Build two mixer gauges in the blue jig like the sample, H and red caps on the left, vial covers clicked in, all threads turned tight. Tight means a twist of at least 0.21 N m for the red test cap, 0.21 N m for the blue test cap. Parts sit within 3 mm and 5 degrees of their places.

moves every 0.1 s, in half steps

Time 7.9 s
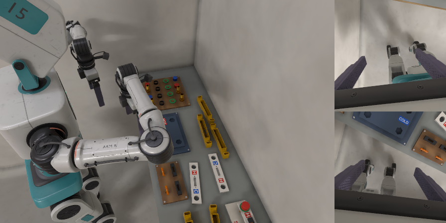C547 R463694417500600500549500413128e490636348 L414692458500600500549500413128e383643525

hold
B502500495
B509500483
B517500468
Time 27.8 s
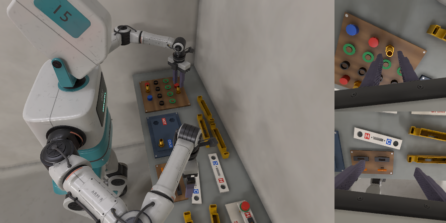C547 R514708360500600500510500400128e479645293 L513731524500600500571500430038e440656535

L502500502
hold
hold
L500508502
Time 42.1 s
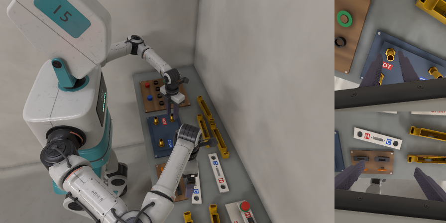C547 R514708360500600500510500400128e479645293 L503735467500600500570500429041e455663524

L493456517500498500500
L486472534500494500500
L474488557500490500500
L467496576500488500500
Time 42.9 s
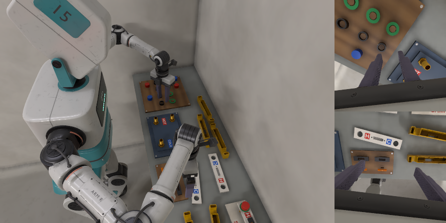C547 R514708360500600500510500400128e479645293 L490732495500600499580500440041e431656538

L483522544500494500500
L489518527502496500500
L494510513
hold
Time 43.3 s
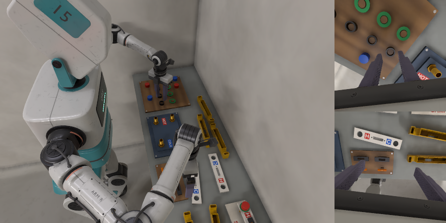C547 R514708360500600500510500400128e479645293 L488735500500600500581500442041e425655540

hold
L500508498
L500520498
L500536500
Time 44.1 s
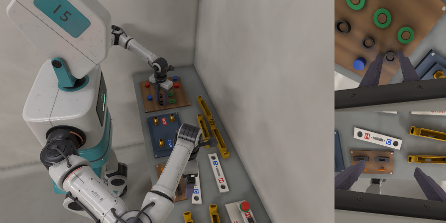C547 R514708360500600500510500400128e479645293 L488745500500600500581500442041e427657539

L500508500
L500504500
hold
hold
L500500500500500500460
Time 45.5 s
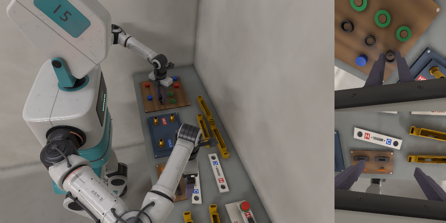C547 R514708360500600500510500400128e479645293 L488737499500600500581500442027e427656540

L509438471
L517452448
L525472421
L533488398
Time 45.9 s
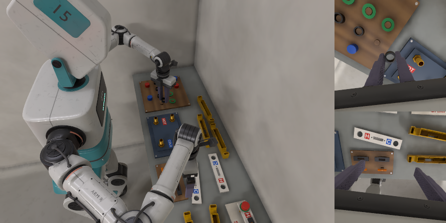C547 R514708360500600500510500400128e479645293 L493728485500600500581500442027e435656537

L537496387
L538500381498500500500e599516440
L539500377
L539500377
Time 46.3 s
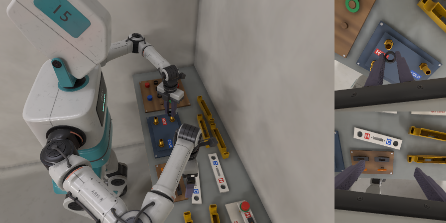C547 R514708360500600500510500400128e479645293 L502728459499600500581501442027e458660523

L538500381
L537502389
L530510406
L523520425
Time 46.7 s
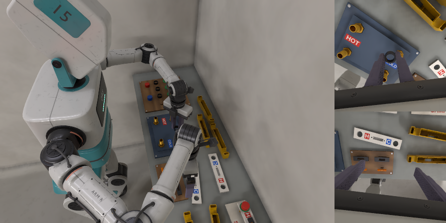C547 R514708360500600500510500400128e479645293 L509730436499600500581501442027e474663504

L517520448
L509514469
L504508487
hold
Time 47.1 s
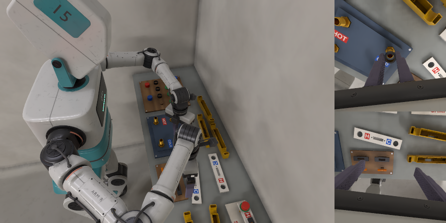C547 R514708360500600500510500400128e479645293 L511732430500600500581500442027e477665497

hold
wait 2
L500502500
L500506500
L500508500
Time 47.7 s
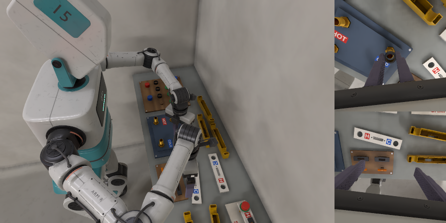C547 R514708360500600500510500400128e479645293 L511733430500600500581500442027e477665497

L500510500
L500512500
L500512500
L500510500
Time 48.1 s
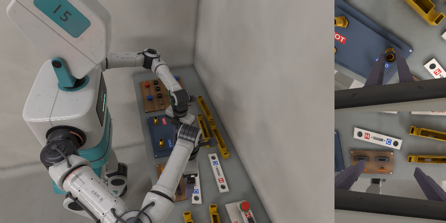C547 R514708360500600500510500400128e479645293 L511736430500600500581500442027e477666497

L500510500
L500510500
L500510500
L500510500
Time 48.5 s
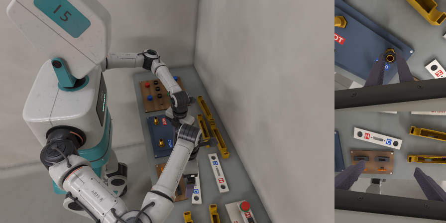C547 R514708360500600500510500400128e479645293 L511738430500600500581500442027e476667497

L500512500
L500512500
L500510500
L500510502
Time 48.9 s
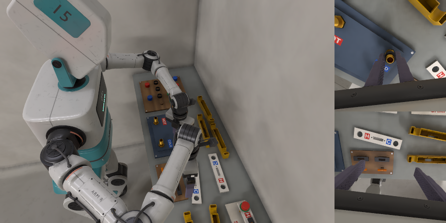C547 R514708360500600500510500400128e479645293 L511740430500600500581500442027e476668496

L500512500
L500512500
L500508500
L500504500
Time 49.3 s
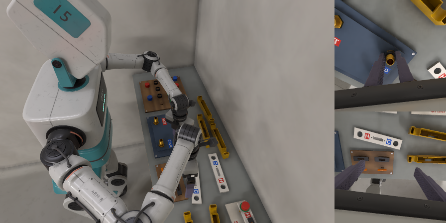C547 R514708360500600500510500400128e479645293 L511743430500600500581500442027e476670496

L500502500500500500512
hold
hold
hold
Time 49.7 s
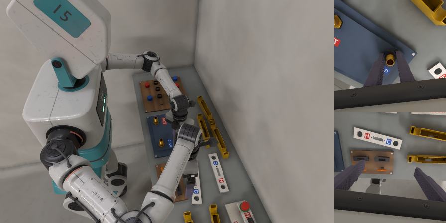C547 R514708360500600500510500400128e479645293 L511743430500600500581500442038e476670496

hold
hold
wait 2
L500486500
L500470500
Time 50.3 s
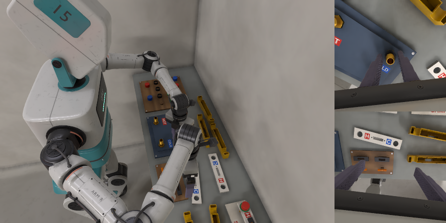C547 R514708360500600500510500400128e479645293 L511741430500600500581500442039e476669496

L499452504
L496442513
L490450533
L483468554
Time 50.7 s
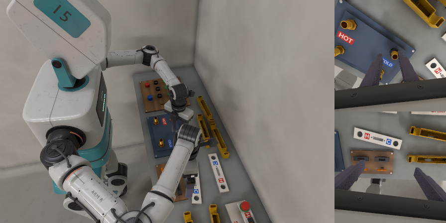C547 R514708360500600500510500400128e479645293 L509730435500600500581500442039e475664501

L476484581
L470494605
L464500618
L461502621
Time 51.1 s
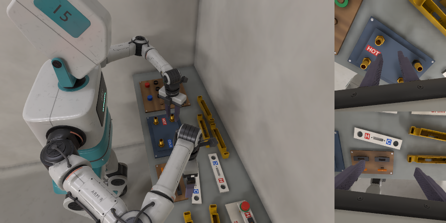C547 R514708360500600500510500400128e479645293 L502728458500600499581499442039e462661519

L463502624
L463500624
L463500624
L463500626
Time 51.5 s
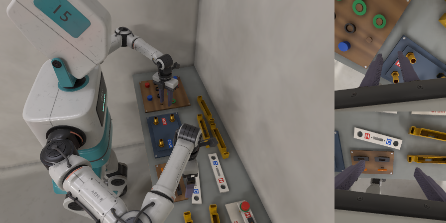C547 R514708360500600500510500400128e479645293 L494729486500600499581499442039e440657535

L463502622
L465504614
L471516599
L477528577
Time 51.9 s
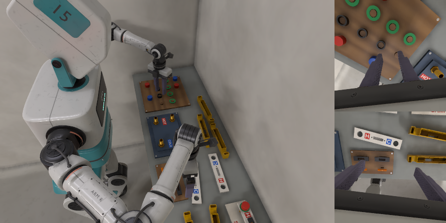C547 R514708360500600500510500400128e479645293 L486731510500600499581499442039e420652541

L485528552
L491520531
L496510513
hold
